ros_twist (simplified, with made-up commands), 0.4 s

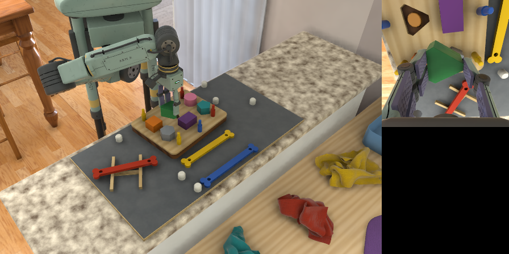R 540 118 150, 1 0 -100, 92 40 1, 50. Base. Camera 1500 -88 954, -71 20 -68, 28 96 0

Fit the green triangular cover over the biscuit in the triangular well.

twist: {linear: {x: -0.167, y: 0.057, z: -0.098}, angular: {x: -0.01, y: 0.01, z: 0.28}}
gripper: {position: 0.041}
cmd_vel: {linear: {x: 0.000, y: 0.000}, angular: {z: 0.000}}
